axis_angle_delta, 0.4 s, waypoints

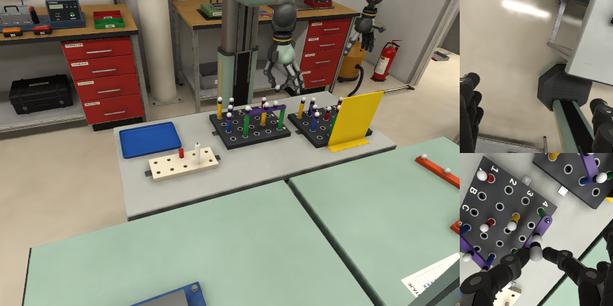R 538 -261 1066, 7 3 -100, 88 46 8, 14, tips 0 -17 145, 23 83 143, 0 15 147, -23 82 143. L 414 318 1052, 0 0 -100, 0 -100 0, 126, tips 0 76 145, 23 -74 147, 0 -74 147, -23 -74 147. Base. Camera 1234 -916 1540, -63 42 -65, 52 85 4

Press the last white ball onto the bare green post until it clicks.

right position: 1.7 3.0 -3.4; rotation: 0.01 0.00 -1.00 7.4; gripper: 0.0; thumb: 0.0 0.6 -0.2; index: 0.0 0.0 0.0; middle: 0.0 -0.9 -0.3; ring: 0.0 0.0 0.0
left position: 0.0 0.0 0.0; rotation: -0.43 0.90 -0.08 0.1
base: 0.0 0.0 0.0
